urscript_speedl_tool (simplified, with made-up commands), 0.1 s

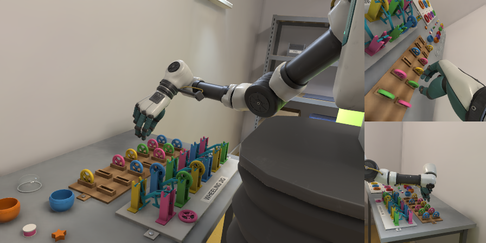R -90 276 827, -27 95 14, -45 0 -89, 17, tips 14 31 124, 24 63 125, 7 63 125, -10 40 66, -21 39 59. Base. Camera 359, 3 26 96, 100 -10 0

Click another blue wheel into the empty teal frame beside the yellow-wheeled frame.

speedl(in_tool([0.025, 0.000, 0.074, 0.00, 0.00, 0.00]), a=5)
rq_move(233)
set_thumb([0.005, 0.025, 0.000])
set_index([0.000, -0.025, 0.000])
set_middle([0.000, -0.025, 0.000])
set_ring([0.000, 0.000, 0.000])
set_little([0.000, 0.000, 0.000])
set_base([0.000, 0.000, 0.00])
